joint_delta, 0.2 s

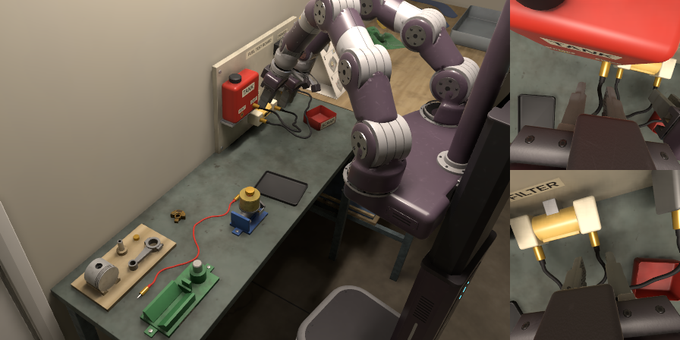R joints -4 48 15 81 2 19 -5, 588 -148 122, 28 4 -96, 11 -99 0, 31. L joints -26 42 7 88 -27 29 61, 554 5 201, 34 8 -94, 22 -97 0, 27. Torso joints 820. Base. Camera -262 957 959, 51 -57 -64, -73 -68 3

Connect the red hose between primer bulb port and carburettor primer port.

R473442501542406521685500 L514448498536514532522500
